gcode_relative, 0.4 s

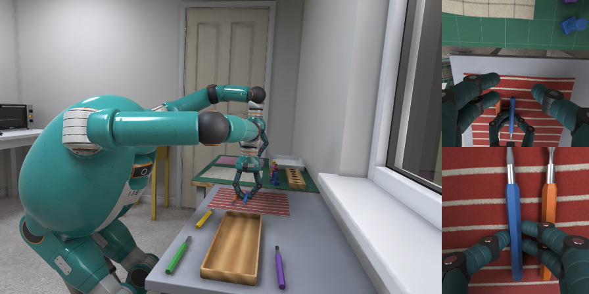R 497 118 17, 0 -1 -100, -100 0 0, 10, tips 0 -14 145, 12 13 146, -12 13 146. L 499 277 150, -1 0 -100, 100 0 -1, 34, tips 0 27 145, 12 -25 147, -12 -25 147. Base. Camera 581 -887 335, -18 97 -14, 98 19 5

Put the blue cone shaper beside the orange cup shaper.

T1 G91 G1 X-0.7 Y-1.4 Z18.1 A0.0 B0.0 C0.0 S24.2
T1 M100 (thumb) 0.0 -10.5 1.8
T1 M100 (index) 0.0 9.4 1.2
T1 M100 (middle) 0.0 9.4 1.3
T2 G91 G1 X0.0 Y0.0 Z0.0 A0.0 B0.0 C0.0 S104.1
T2 M100 (thumb) 0.0 26.7 0.3
T2 M100 (index) 0.0 -25.9 0.4
T2 M100 (middle) 0.0 -26.9 0.4
